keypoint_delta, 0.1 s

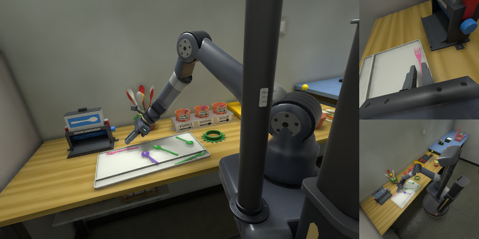R -287 413 764, -76 61 -22, -28 -1 96, 14. Base. Camera 468, -4 39 92, 100 9 0

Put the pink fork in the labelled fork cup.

R489509496506506501506507501 B500500500
